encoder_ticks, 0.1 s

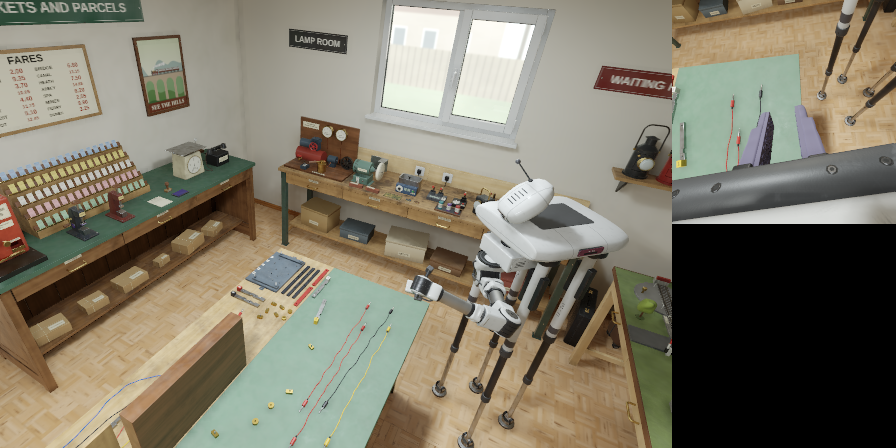R joints -68 97 69 95 33 108 80, 622 53 373, -41 -57 -71, -81 58 0, 26. Torso joints 688. Base. Camera 1381 1098 1431, -28 -81 -52, -95 29 6
1274,3154,2839,3127,2425,3277,2956,26,688,0,0,2048

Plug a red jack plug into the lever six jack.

1274,3154,2838,3129,2425,3275,2955,26,688,10,9,2028
